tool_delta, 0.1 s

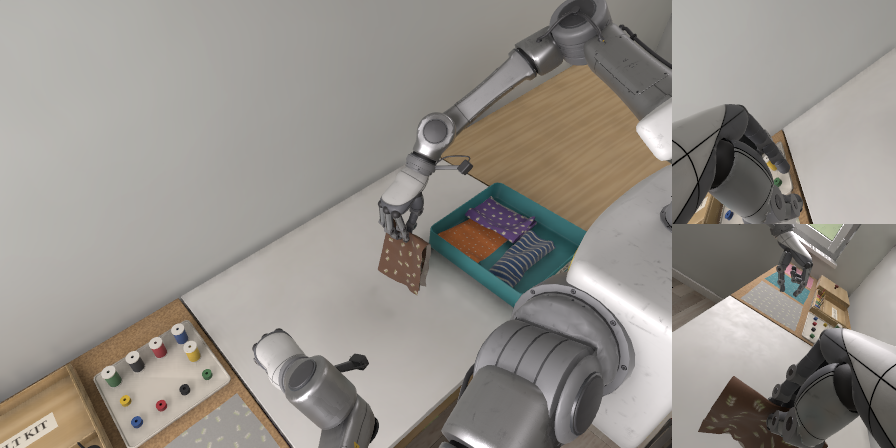R 107 783 757, 3 100 -9, -79 -3 -62, 0, tips 16 35 134, 25 49 134, 7 51 135, -11 52 132. L -139 818 466, -15 97 21, 60 26 -76, 14, tips 15 -30 134, 17 -72 135, 7 -47 80, -11 -43 71. Base. Camera 1783, -4 70 71, 100 5 0

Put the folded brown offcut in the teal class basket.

R501478503500500500500t502521493i497490495m499494497 L500500500t500500500i500500500m500500500r500500500 B500500500
